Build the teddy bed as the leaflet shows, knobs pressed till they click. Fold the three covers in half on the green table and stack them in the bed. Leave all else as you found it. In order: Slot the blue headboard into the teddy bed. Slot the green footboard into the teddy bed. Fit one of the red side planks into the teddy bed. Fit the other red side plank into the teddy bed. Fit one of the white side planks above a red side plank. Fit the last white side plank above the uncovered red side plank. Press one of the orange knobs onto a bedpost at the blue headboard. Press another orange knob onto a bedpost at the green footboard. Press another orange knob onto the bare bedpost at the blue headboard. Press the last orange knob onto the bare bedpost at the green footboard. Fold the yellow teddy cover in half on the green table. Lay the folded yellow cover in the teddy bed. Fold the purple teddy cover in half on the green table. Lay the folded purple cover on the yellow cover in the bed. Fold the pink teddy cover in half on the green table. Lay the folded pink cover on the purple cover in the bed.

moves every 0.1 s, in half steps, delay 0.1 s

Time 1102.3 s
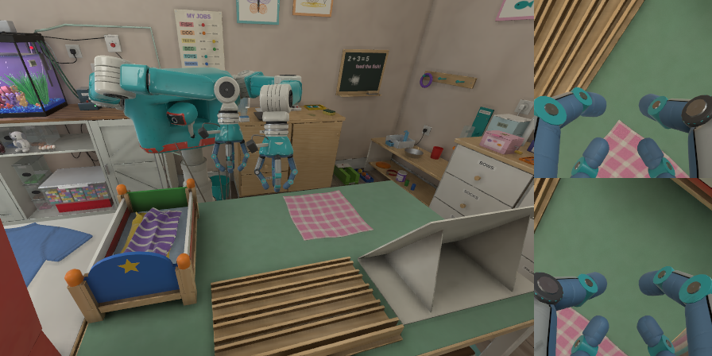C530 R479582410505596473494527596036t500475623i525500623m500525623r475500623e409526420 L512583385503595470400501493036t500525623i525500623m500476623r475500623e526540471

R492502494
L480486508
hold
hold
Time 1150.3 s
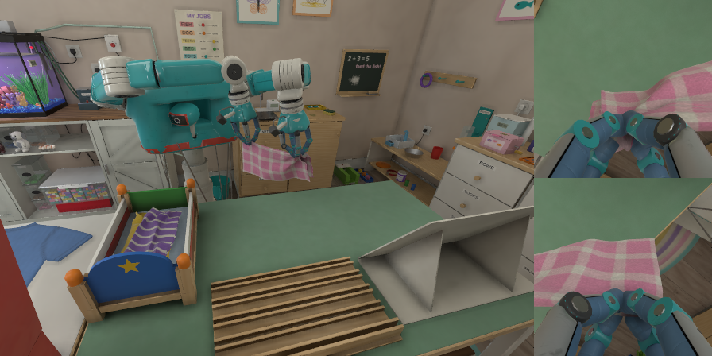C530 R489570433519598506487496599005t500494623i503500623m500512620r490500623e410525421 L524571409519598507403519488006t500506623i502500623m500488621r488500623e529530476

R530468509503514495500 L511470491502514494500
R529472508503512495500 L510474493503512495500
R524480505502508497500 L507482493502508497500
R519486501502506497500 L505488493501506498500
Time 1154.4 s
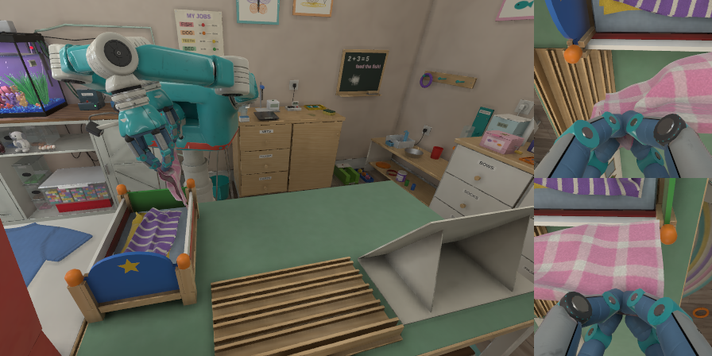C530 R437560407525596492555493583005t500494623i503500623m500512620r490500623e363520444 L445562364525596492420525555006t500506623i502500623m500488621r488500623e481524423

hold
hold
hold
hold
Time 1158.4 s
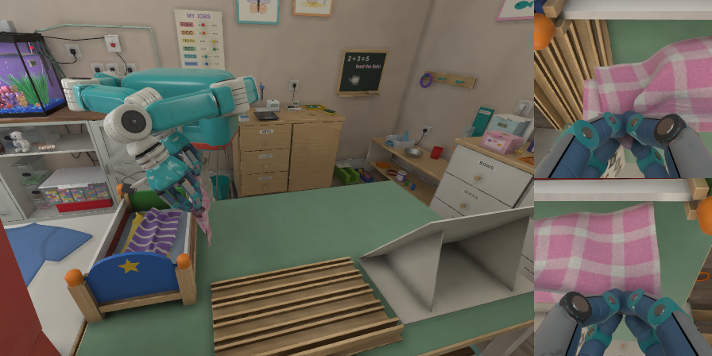C530 R451585403547588500550474583005t500494623i503500623m500512620r490500623e367540441 L460586361546589500427538556006t500506623i502500623m500488621r488500623e479538421

hold
hold
L503500502
hold
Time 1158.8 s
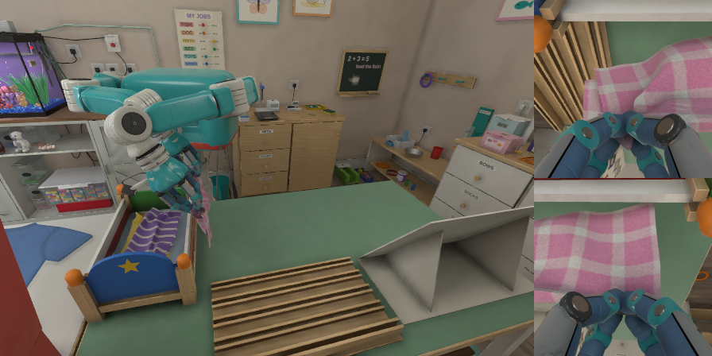C530 R451585404547588500549473583005t500494623i503500623m500512620r490500623e367541440 L460586361546589501427538556006t500506623i502500623m500488621r488500623e479538421

R504500501
R505498503
hold
hold
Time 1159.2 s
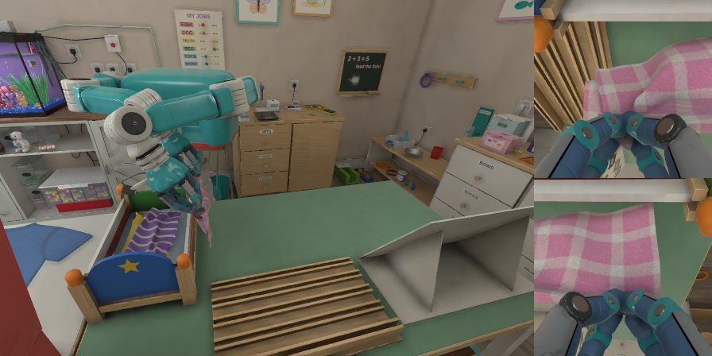C530 R451585404547588500549473583005t500494623i503500623m500512620r490500623e367540440 L460586361546589501427538556006t500506623i502500623m500488621r488500623e479538421

hold
hold
hold
hold
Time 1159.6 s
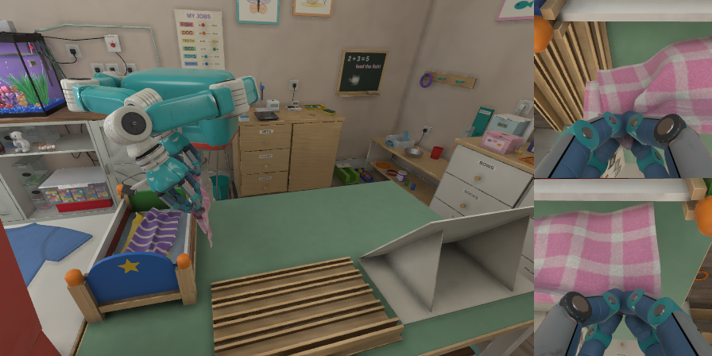C530 R451585404547588500549473583005t500494623i503500623m500512620r490500623e367540440 L460586361546589501427538556006t500506623i502500623m500488621r488500623e479538421

hold
hold
hold
hold
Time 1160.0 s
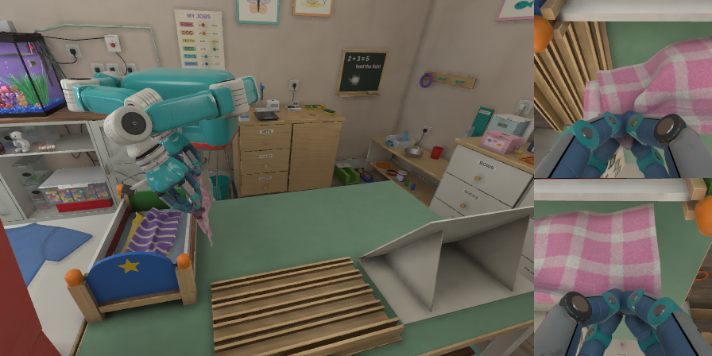C530 R451585404547588500549473583005t500494623i503500623m500512620r490500623e367540440 L460586361546589501427538556006t500506623i502500623m500488621r488500623e479538421

R501504498499500504500 L500504503499500502500
R498508496498500506500 L496508502498500503500
R495512497497502508500 L494512501497500508500
R491516496496502509500 L490514500496502509500
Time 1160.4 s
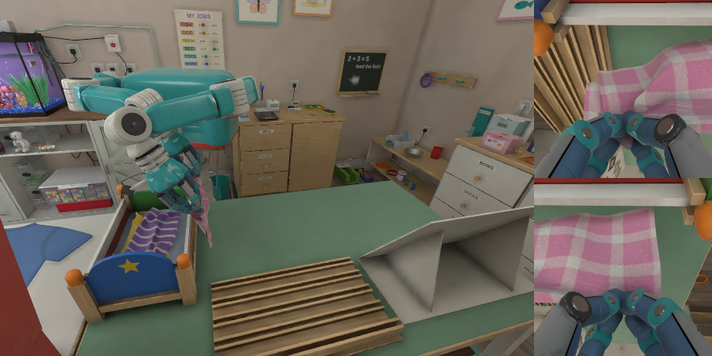C530 R450586404545589500550475583005t500494623i503500623m500512620r490500623e367540441 L459587361545589500426538556006t500506623i502500623m500488621r488500623e479538421

R486520495495500511500 L486518500495502511500
R485522494495500511500 L483522500494500513500
R483520493495502514500 L484522498494500513500
R482520495495502514500 L482520497494502513500
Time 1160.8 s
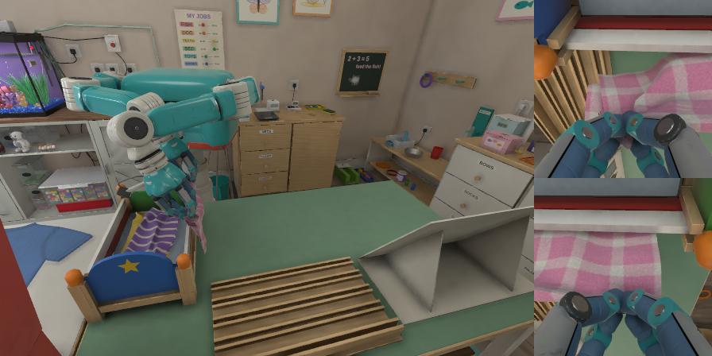C530 R446590403538592496552482583005t500494623i503500623m500512620r490500623e366540440 L456591361538592496424534555006t500506623i502500623m500488621r488500623e482539420

R483520496494500513500 L481518499495502514500
R479518495495500511500 L480518498496500512500
R479516495496500512500 L480516498495500511500
R479518495496500512500 L478516497495502511500
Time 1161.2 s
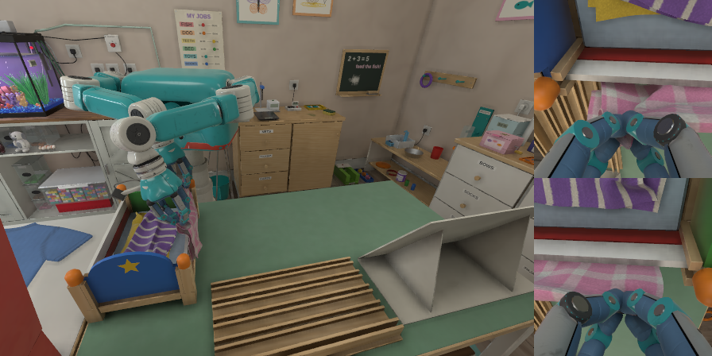C530 R441594401529595492554490583005t500494623i503500623m500512620r490500623e365539440 L451595359529595493421528554006t500506623i502500623m500488621r487500623e483541420

R480516493495500511500 L478516497494502513500
R477516494494502513500 L477516498494500513500
R477514494495502514500 L478514497495500511500
R479514495496500512500 L478514497496500512500
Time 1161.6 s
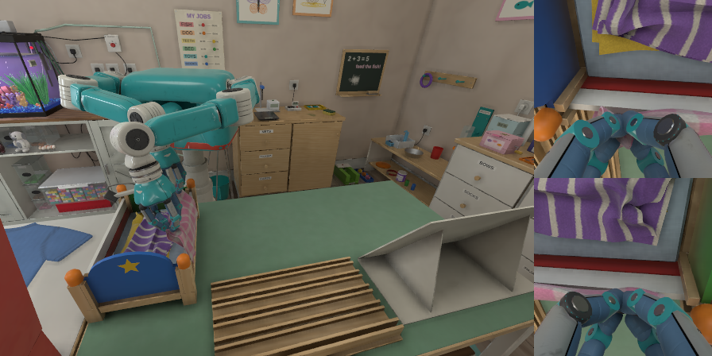C530 R436598400520597489555498583005t500494623i503500623m500512620r490500624e364539440 L445599358521597488419524554006t500506623i502500623m500488621r487500623e483543420

R477514494495500511500 L476516495496500512500
R477514494495500511500 L475514497495500511500
R476512495495500511500 L475512497495502511500
R476512495495500511500 L478512497495502511500
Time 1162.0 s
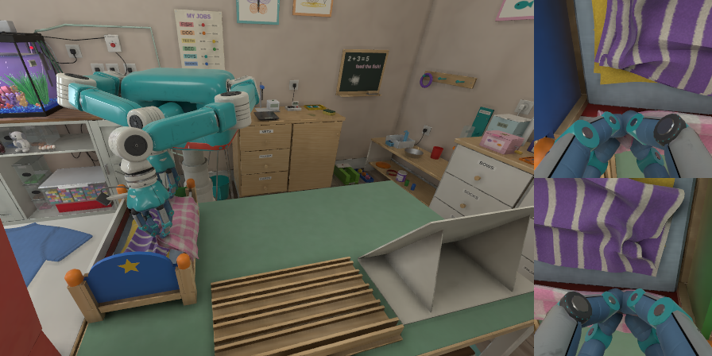C530 R430601399512598485555506583005t500494623i503500623m500512620r490500624e363538440 L439602357513598485417519553006t500506623i502500623m500488621r487500623e481546420

R477512494498500510500 L475512497495500511500
R476510493498500510500 L475512497495500511500
R475510494495500511500 L475512497495500511500
R475512494495500511500 L475510497496500509500
